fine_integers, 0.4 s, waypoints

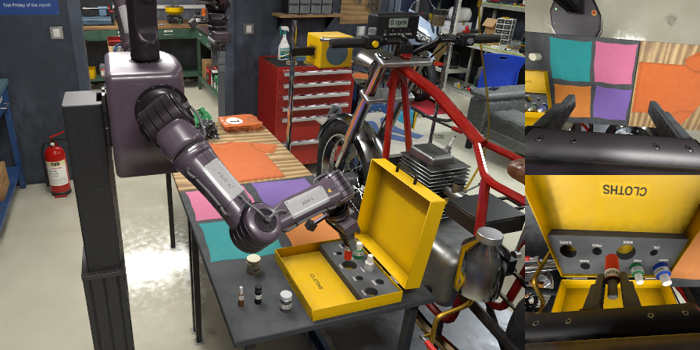R 587 -182 139, 42 7 -91, -15 99 0, 22. L 328 407 556, 0 0 -100, 0 100 0, 110. Base. Camera -23 -1205 897, 28 86 -42, 95 -30 2
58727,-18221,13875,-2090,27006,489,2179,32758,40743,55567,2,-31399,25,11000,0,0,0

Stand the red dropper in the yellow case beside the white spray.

64689,-22682,13543,-949,27063,156,1407,32746,40708,55577,1,-31397,18,11000,-5,-10,0
